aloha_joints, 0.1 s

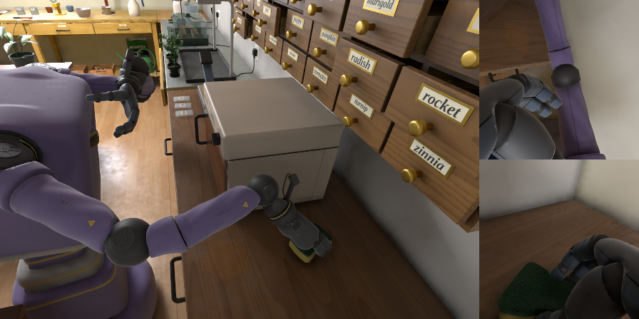R joints 76 45 -47 61 28 -72 93, 723 -523 37, 44 13 -89, 26 -97 -1, 35, tips 17 15 106, 26 65 107, 7 65 107. L joints 87 -1 -57 104 -81 57 -72, 310 -190 289, -80 -60 2, -46 64 61, 83, tips 17 11 104, 26 -92 107, 7 -92 107. Torso joints 240. Camera 384 -832 599, 31 73 -61, 93 -37 3
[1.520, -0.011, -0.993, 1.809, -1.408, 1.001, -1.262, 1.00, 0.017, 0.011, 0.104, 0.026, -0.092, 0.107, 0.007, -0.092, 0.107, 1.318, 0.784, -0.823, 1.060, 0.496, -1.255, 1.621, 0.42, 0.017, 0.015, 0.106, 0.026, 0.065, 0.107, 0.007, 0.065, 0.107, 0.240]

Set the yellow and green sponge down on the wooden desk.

[1.520, -0.011, -0.993, 1.808, -1.407, 1.001, -1.264, 1.00, 0.017, 0.011, 0.104, 0.026, -0.092, 0.107, 0.007, -0.092, 0.107, 1.298, 0.782, -0.824, 1.059, 0.484, -1.237, 1.638, 0.27, 0.017, 0.019, 0.106, 0.026, 0.062, 0.107, 0.007, 0.063, 0.107, 0.240]
